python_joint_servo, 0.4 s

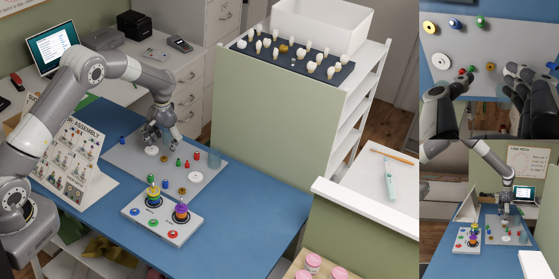R joints 13 48 4 80 -18 59 -107, 703 -113 115, 3 1 -100, 13 99 1, 65, tips 0 -45 176, 30 43 178, 0 43 178, -30 43 178. Torso joints 871. Base. Camera -502 -842 1274, 71 31 -63, 44 -90 4
arm.servo_j([0.222, 0.840, 0.063, 1.404, -0.314, 1.022, -1.872])
arm.gripper.move(0.065)
arm.move_thumb(0.000, -0.045, 0.176)
arm.move_index(0.030, 0.043, 0.178)
arm.move_middle(0.000, 0.043, 0.178)
arm.move_ring(-0.030, 0.043, 0.178)
torso.move(0.871)
base.move(0.000, 0.000, 0.000)

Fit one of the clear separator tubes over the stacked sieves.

arm.servo_j([0.134, 1.048, 0.048, 0.997, -0.388, 1.251, -1.882])
arm.gripper.move(0.066)
arm.move_thumb(0.000, -0.046, 0.176)
arm.move_index(0.030, 0.044, 0.178)
